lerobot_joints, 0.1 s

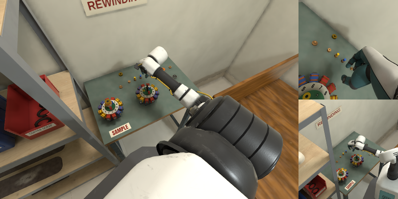R joints 8 38 96 27 -67 18, 486 -455 931, 0 0 -100, 97 -23 0, 11, tips 15 28 124, 15 66 126, 6 43 74, -10 40 66, -22 39 59. Torso joints 436. Base. Head -45 55. Camera 44 -54 1528, 40 -40 -82, -71 -71 0
{"j1.pos": 8.0, "j2.pos": 37.7, "j3.pos": 95.8, "j4.pos": 27.4, "j5.pos": -66.8, "j6.pos": 17.8, "grip.pos": 12, "thumb_x.pos": 15.1, "thumb_y.pos": 28.4, "thumb_z.pos": 124.0, "index_x.pos": 15.4, "index_y.pos": 65.9, "index_z.pos": 125.7, "middle_x.pos": 5.9, "middle_y.pos": 43.1, "middle_z.pos": 73.6, "ring_x.pos": -9.7, "ring_y.pos": 39.7, "ring_z.pos": 65.5, "little_x.pos": -21.5, "little_y.pos": 38.8, "little_z.pos": 59.5, "t1.pos": 436.2, "forward.pos": 0.0, "left.pos": 0.0, "turn_left.pos": 0.0, "pan.pos": -44.9, "tilt.pos": 55.3}

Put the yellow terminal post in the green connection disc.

{"j1.pos": 8.0, "j2.pos": 37.6, "j3.pos": 95.8, "j4.pos": 27.3, "j5.pos": -66.9, "j6.pos": 17.8, "grip.pos": 11, "thumb_x.pos": 15.1, "thumb_y.pos": 28.5, "thumb_z.pos": 124.0, "index_x.pos": 15.6, "index_y.pos": 66.1, "index_z.pos": 125.7, "middle_x.pos": 5.7, "middle_y.pos": 43.2, "middle_z.pos": 73.8, "ring_x.pos": -9.8, "ring_y.pos": 39.8, "ring_z.pos": 65.6, "little_x.pos": -21.3, "little_y.pos": 38.8, "little_z.pos": 59.5, "t1.pos": 436.2, "forward.pos": -12.5, "left.pos": -25.2, "turn_left.pos": 2.8, "pan.pos": -44.9, "tilt.pos": 55.3}
